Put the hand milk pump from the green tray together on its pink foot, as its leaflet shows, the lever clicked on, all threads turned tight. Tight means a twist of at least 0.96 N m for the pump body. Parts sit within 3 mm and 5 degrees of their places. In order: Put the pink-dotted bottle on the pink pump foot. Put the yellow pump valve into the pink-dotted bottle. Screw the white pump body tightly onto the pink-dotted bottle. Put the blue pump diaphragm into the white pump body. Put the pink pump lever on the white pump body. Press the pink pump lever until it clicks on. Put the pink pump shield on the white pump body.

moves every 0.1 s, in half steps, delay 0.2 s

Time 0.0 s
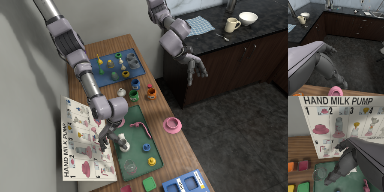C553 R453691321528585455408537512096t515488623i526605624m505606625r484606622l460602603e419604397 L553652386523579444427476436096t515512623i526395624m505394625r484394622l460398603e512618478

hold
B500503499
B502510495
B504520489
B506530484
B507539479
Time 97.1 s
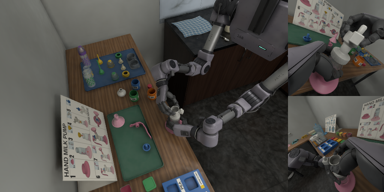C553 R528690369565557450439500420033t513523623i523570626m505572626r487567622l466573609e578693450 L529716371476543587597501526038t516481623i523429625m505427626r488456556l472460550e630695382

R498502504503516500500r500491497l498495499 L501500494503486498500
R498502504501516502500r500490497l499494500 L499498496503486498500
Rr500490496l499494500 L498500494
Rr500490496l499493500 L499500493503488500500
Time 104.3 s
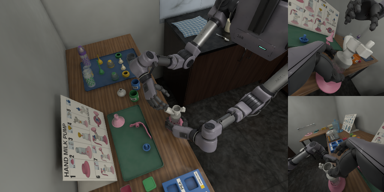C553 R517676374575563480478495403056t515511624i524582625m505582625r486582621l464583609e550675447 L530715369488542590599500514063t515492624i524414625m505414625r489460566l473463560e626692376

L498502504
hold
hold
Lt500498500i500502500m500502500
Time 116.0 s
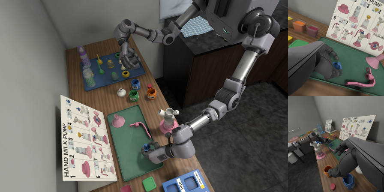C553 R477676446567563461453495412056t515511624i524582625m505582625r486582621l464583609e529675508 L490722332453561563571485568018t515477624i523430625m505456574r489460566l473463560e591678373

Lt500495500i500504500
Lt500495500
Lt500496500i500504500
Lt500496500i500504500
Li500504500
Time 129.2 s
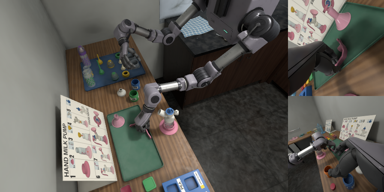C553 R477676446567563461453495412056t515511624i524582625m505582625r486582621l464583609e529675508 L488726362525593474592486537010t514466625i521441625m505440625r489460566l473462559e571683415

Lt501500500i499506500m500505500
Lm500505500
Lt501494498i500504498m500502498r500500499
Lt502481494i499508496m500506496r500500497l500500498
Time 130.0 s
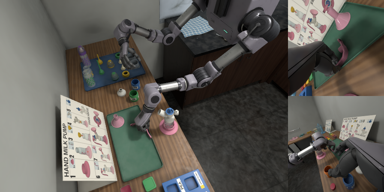C553 R477676446567563461453495412056t515511624i524582625m505582625r486582621l464583609e529675508 L488726361525593474592486537001t514464624i521448625m505448624r489460564l473462558e571683415

Lt504473488m500512493r500500497l500500498
Lm500512494r500499497l500500498
hold
L500496500r500499498l500499498
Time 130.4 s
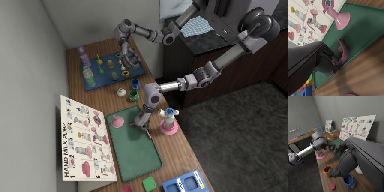C553 R477676446567563461453495412056t515511624i524582625m505582625r486582621l464583609e529675508 L488726361525593473592486537000t514464624i521448625m505448624r489460560l473462555e571683415

L500474500
L500452500m500512493r500499498l500499498
L499448498
L500458500
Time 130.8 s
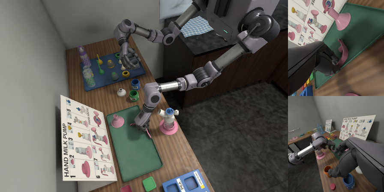C553 R477676446567563461453495412056t515511624i524582625m505582625r486582621l464583609e529675508 L488722361525593473592486537000t514463624i521448625m505448625r488459557l473461553e570682415

L500476500r500499499l500499499
hold
hold
hold
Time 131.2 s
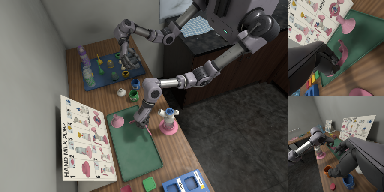C553 R477676446567563461453495412056t515511624i524582625m505582625r486582621l464583609e529675508 L488715361525593473592486537000t514463623i521448625m505448624r488458556l472460551e569681415

L508482468514498502500
L517466438530498502500
L526466423541500503500t505471487i499516493m500513493
L535482432549500504500t506468484i499518492m500515491
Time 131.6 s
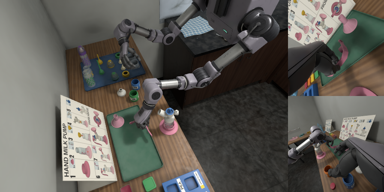C553 R477676446567563461453495412056t515511624i524582625m505582625r486582621l464583609e529675508 L489712356525596484591483536000t514463623i521448625m505448624r488457555l472460551e569680407

L545492447555500505500t506464481i498520490m500517490
L550492460556500507500t506463480i498521489m500518489
L552486472556502509500
L556482481556504509500
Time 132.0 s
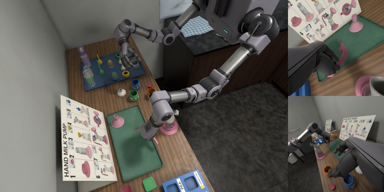C553 R477676446567563460453495412056t515511624i524582625m505582625r486582621l464583609e529675508 L498709345521595522592474527000t514463623i521448625m505448625r488457555l472460551e575675385

L559474491557506511500
L563466499558508513500
L565458508555512515500
L569456517554512514500
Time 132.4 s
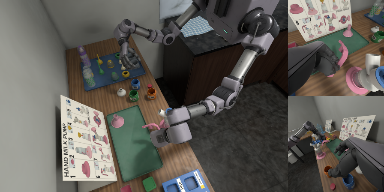C553 R477676446567563460453495412056t515511624i524582625m505582625r486582621l464583609e529675508 L511702344515580558596473511000t514462623i521448625m505448625r488457555l472460551e589672368

L575454527552514515500
L577458536551516516500
L573474544547516514500
L564492549540514512500
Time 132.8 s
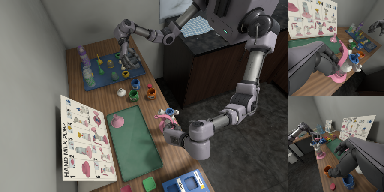C553 R477676446567563460453495412056t515511624i524582625m505582625r486582621l464583609e528675508 L527691351515555582598484492000t514462623i521448625m505448625r488457555l472460551e607670358

L546508543527510509500
L528516532517506505500
L512512516t506466483i498520490m500516490
Lt505473488i499516493m500513493l500499499
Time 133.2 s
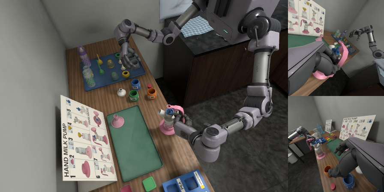C553 R477676446567563461453495412056t515511624i524582625m505582625r486582621l464583609e529675508 L537691360519538591598494482000t514462623i521448625m505448625r488457555l472460551e619672357

Lt505474489
hold
hold
L500506500502496503500
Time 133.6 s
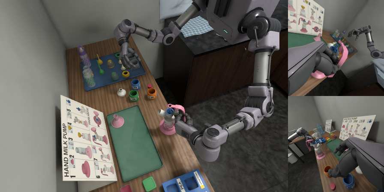C553 R477676446567563461453495412056t515511624i524582625m505582625r486582621l464583609e529675508 L538691361519537591598494482000t515463624i521448626m505448625r488457555l472459550e620672357

L500510500502494506500
L503510500501494504500
L502506499500494503500
hold
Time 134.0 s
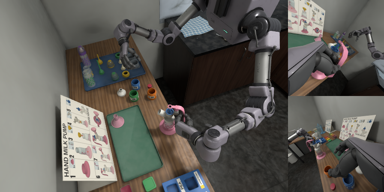C553 R477676446567563461453495412056t515511624i524582625m505582625r486582621l464583609e529675508 L538693361515536592599497485000t515463624i521448626m505448625r488457555l472459550e622673357

hold
hold
hold
L503504500
L503510500
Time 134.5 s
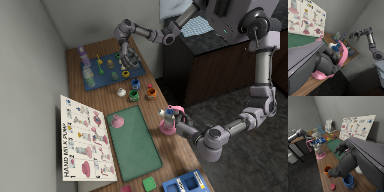C553 R477676446567563461453495412056t515511624i524582625m505582625r486582621l464583609e529675508 L538693360513537592599498486000t515463624i521448626m505448625r488457555l472459550e623673357

L502514499
L500516500
L498514501
hold
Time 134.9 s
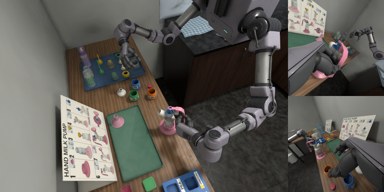C553 R477676446567563461453495412056t515511624i524582625m505582625r486582621l464583609e529675508 L538696360513537592599498486000t515463624i521448626m505448625r488457555l472459550e623673357

hold
hold
Lt502486495i499508496m500506496
Lt500499500i500501500m500501500
Lt500501500i500499500m500499500
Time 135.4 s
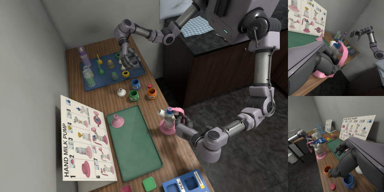C553 R477676446567563461453495412056t515511624i524582625m505582625r486582621l464583609e529675508 L538697360513537592599498486001t515463624i521448626m505448625r488457555l472459550e622674358

hold
Lt500500499i500499499m500499499
Lt500500499
Lt500504500i500495500m500495500r500500501
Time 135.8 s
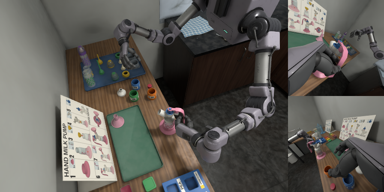C553 R477676446567563461453495412056t515511624i524582625m505582625r486582621l464583609e529675508 L538697360513537592599498486004t514465624i521446626m505446625r488457555l472459550e622674358

Lt500509501i501489500m500491501r500502505l500501504
Lt501507501i501491500m500491501r500503506l501502506
Lt501503500r500502507l500501505
Lt500499500r500501505l500501504
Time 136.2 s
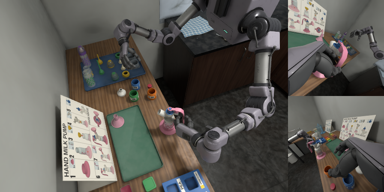C553 R477676446567563461453495412056t515511624i524582625m505582625r486582621l464583609e529675508 L538697360513537592599498486020t515472624i522437625m505438625r489459560l472461554e622674358

Lt500498500r500500504l500501504
L499494488
L495484468l500501502
L492472448
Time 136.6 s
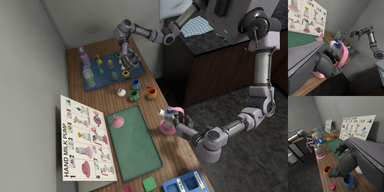C553 R477676446567563461453495412056t515511624i524582625m505582625r486582621l464583609e529675508 L538696360514537592599498486020t515471624i522435625m505436626r489460565l473462559e622673358

L490460436
L490460442
L493470459
L495484478
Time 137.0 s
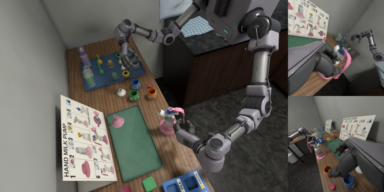C553 R477676446567563460453495412056t515511624i524582625m505582625r486582621l464583609e529675508 L536689347513537592599498487020t515471624i522435625m505436626r489460566l473462560e613667354

L498494491
hold
hold
Lt504498500i500496501m500499500
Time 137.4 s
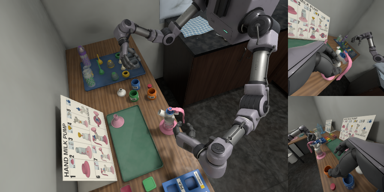C553 R477676446567563461453495412056t515511624i524582625m505582625r486582621l464583609e529675508 L536687344514537592599498486020t515471624i522435625m505436626r489460566l473462560e610665353

Lt527487497i502478501m500488503r500501507l500500501
Lt546468485i505448492m500457503r500492533l501501513
Lt544452469i507436478m500428488r497451553l496478539
Lt519445458i505452476m500435479r492407531l487434537
Lt496456465m500457475r492410499l483419510
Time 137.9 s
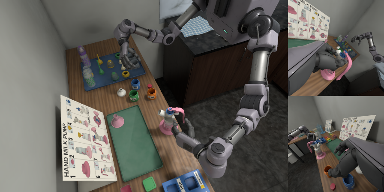C553 R477676446567563461453495412056t515511624i524582625m505582625r486582621l464583609e529675508 L536687344514537592599498486039t562441610i527385619m505391629r489450603l473462578e610665353

Lt486475481i501492493l488443488
Lt492493496i500501501m500495495
Lt496506505i497523517m500521514r501505504l499497497
Lt493520511i494555527m500569519r505549518l505521512
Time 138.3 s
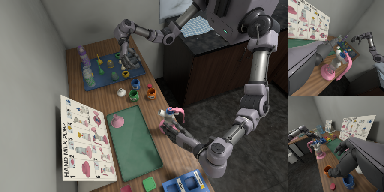C553 R477676446567563461453495412056t515511624i524582625m505582625r486582621l464583609e529675508 L536687344513537592599498486029t559399576i530362603m505349605r480361603l457383590e610665353

Lt483534510i492575519m500598487r508589496l512558510
Lt472544502i494562506m500578458r507583461l515575478
Lt471538494m500536457r503546450l510553458
Lt481523496l503520463
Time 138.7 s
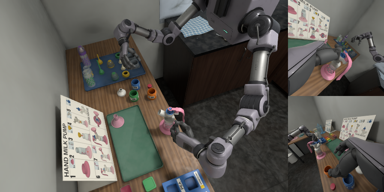C553 R477676446567563461453495412056t515511624i524582625m505582625r486582621l464583609e529675508 L536687344514537592599498486000t542431588i522436629m505449599r488449600l470443597e610665353

Lt492509496m500502493r500502491
Lt498502498i500502499m500500495r500500495l500500495
L500498500497500502500t498502497i500505498r500499496
L501496502492502506500
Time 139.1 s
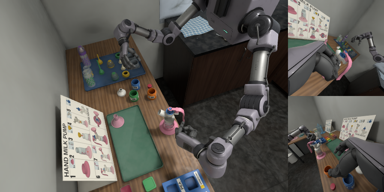C553 R477676446567563461453495412056t515511624i524582625m505582625r486582621l464583609e529675508 L536687344513537592599498486000t523454583i521448626m505457577r489461569l473462560e610665353

L500496503486502508500m500500499
L498496504483500511500
L499496506483500511500
L499494506483502511500
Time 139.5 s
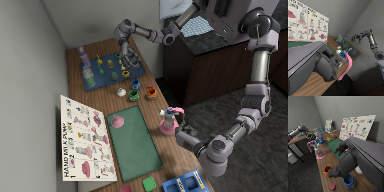C553 R477676446567563461453495412056t515511624i524582625m505582625r486582621l464583609e529675508 L535686345512546588599503486000t522456580i520452624m505456574r489460566l473462559e613665353

L499492506483502511500
L499492508483500511500
L499492508483500511500
L499492508483502511500
